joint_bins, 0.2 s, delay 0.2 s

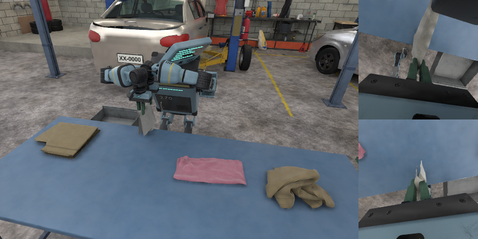R joints 145 19 -87 80 -72 103 64, 542 -76 1010, 0 0 -100, 0 -100 0, 10. L joints 149 1 -83 87 115 -98 90, 414 -74 1010, -1 0 -100, 1 -100 0, 7. Torso joints 290. Base. Camera 1524 327 1588, -84 -17 -51, -20 98 2

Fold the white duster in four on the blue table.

128 129 128 130 128 128 129 14 128 128 129 129 129 128 130 14 128 128 128 128
